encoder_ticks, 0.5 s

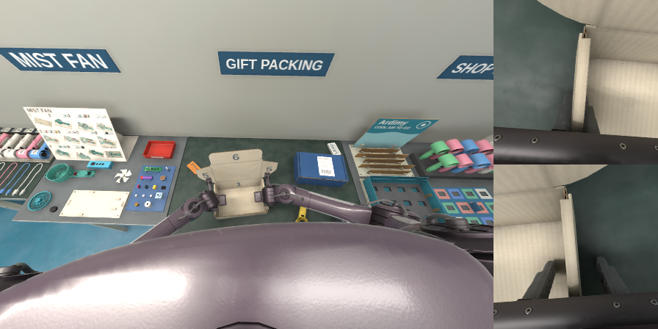R joints 17 35 -68 88 -20 -53 87, 385 -121 821, 30 0 -95, 1 -100 0, 58. L joints 4 29 -51 88 -11 -57 66, 385 119 821, 29 1 -96, 1 -100 0, 8. Torso joints 944. Base. Head -6 60. Camera 119 -6 1638, 49 -5 -87, -10 -99 0
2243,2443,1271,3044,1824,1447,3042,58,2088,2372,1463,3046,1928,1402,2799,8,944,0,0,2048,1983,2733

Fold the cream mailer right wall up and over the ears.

2248,2511,1349,3208,1623,1391,3067,58,2094,2378,1443,3042,1954,1411,2793,0,943,0,0,2048,1983,2733
